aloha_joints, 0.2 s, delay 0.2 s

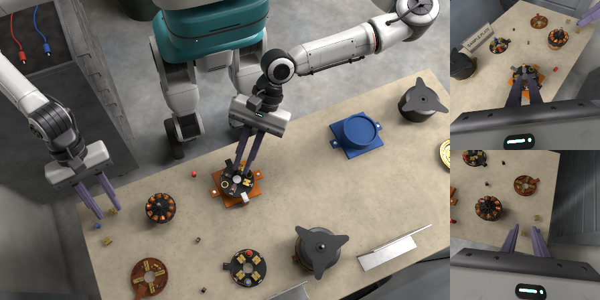R joints 44 89 -58 118 -111 49 25, 474 -398 915, 52 10 -85, 19 -98 0, 34. L joints 85 23 -99 114 -134 60 64, 475 -64 937, 48 -42 -77, -65 -76 1, 16. Torso joints 382. Base. Camera 747 -206 1788, -35 13 -93, 30 95 1
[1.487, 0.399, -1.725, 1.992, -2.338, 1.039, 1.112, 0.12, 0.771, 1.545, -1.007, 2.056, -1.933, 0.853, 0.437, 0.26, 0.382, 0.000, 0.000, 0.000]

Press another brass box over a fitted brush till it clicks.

[1.478, 0.382, -1.726, 1.989, -2.358, 1.064, 1.143, 0.00, 0.773, 1.543, -1.006, 2.055, -1.934, 0.858, 0.437, 0.26, 0.382, 0.000, 0.000, 0.000]
